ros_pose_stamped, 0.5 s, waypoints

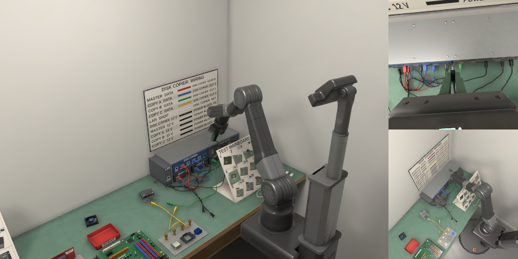R 677 -191 215, 39 2 -92, 2 -100 -1, 10. Base. Camera -664 1061 1189, 69 -57 -44, -65 -76 -4
pose: {position: {x: 0.6772, y: -0.1913, z: 0.2151}, orientation: {x: -0.980, y: -0.009, z: -0.199, w: 0.006}}
gripper: {position: 0.0098}
base: {forward: 0.0000, left: 0.0000, turn_left: 0.000}

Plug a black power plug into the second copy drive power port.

pose: {position: {x: 0.6875, y: -0.2740, z: 0.1009}, orientation: {x: -0.980, y: 0.001, z: -0.197, w: 0.002}}
gripper: {position: 0.0000}
